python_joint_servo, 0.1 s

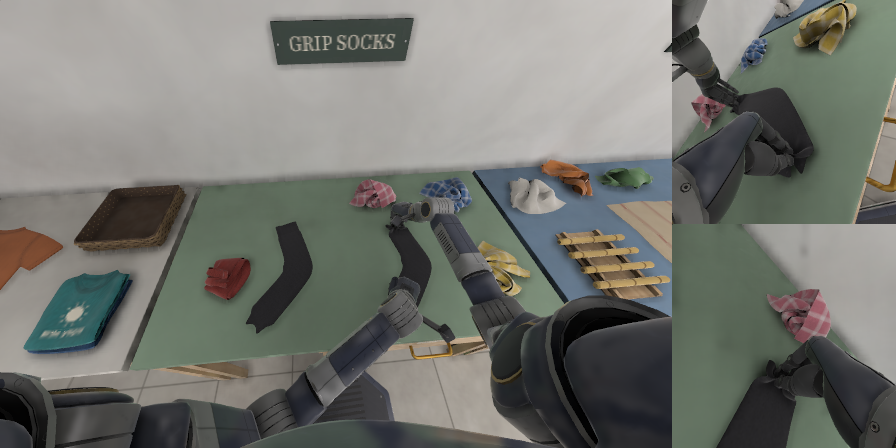R joints 49 38 -58 66 40 -53 -15, 591 -294 820, 0 0 -100, 97 24 0, 0, tips 15 42 126, 22 54 127, 2 49 125, -13 47 121, -28 48 109. L joints -88 24 28 75 -26 -62 26, 305 -234 821, 0 0 -100, -79 61 0, 0, tips 14 -40 125, 19 -52 126, 4 -50 126, -12 -47 122, -28 -49 110. Torso joints 638. Base. Camera 107 -11 1492, 61 -7 -79, -12 -99 0
right.servo_j([0.854, 0.662, -1.005, 1.160, 0.699, -0.926, -0.265])
right.gripper.move(0.000)
right.move_thumb(0.015, 0.042, 0.126)
right.move_index(0.022, 0.054, 0.127)
right.move_middle(0.002, 0.049, 0.125)
right.move_ring(-0.013, 0.047, 0.121)
right.move_little(-0.028, 0.048, 0.109)
left.servo_j([-1.531, 0.413, 0.485, 1.312, -0.460, -1.087, 0.454])
left.gripper.move(0.000)
left.move_thumb(0.014, -0.040, 0.125)
left.move_index(0.019, -0.052, 0.126)
left.move_middle(0.004, -0.050, 0.126)
left.move_ring(-0.012, -0.047, 0.122)
left.move_little(-0.028, -0.049, 0.110)
torso.move(0.638)
base.move(0.000, 0.000, 0.000)

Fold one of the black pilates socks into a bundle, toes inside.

right.servo_j([0.859, 0.672, -0.999, 1.198, 0.693, -0.966, -0.244])
right.move_thumb(0.020, 0.079, 0.108)
right.move_index(0.018, 0.029, 0.115)
right.move_middle(0.004, 0.039, 0.120)
right.move_ring(-0.013, 0.047, 0.122)
right.move_little(-0.028, 0.049, 0.109)
left.servo_j([-1.532, 0.419, 0.480, 1.351, -0.454, -1.130, 0.437])
left.move_thumb(0.019, -0.077, 0.107)
left.move_index(0.019, -0.031, 0.117)
left.move_middle(0.005, -0.040, 0.120)
